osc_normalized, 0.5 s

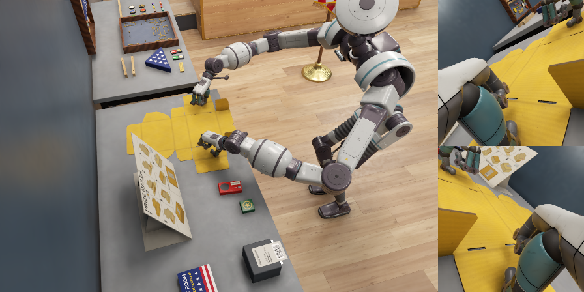R 865 -211 15, 24 23 -94, 66 67 33, 4, tips 22 29 132, 30 52 80, 8 54 93. L 862 116 14, 25 -22 -94, -68 66 -33, 3, tips 22 -30 132, 30 -52 80, 8 -54 93. Base. Camera 967 1317 1303, -9 -68 -72, -99 16 -2

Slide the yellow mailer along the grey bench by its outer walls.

[-0.160, 0.016, 0.153, -0.023, 0.023, -0.037, 0.88, 0.000, 0.000, 0.000, 0.000, 0.000, 0.000, 0.000, 0.000, 0.000, -0.115, 0.030, 0.155, 0.028, 0.015, -0.028, 0.88, 0.000, 0.000, 0.000, 0.000, 0.000, 0.000, 0.000, 0.000, 0.000, 0.000, 0.000, 0.000]
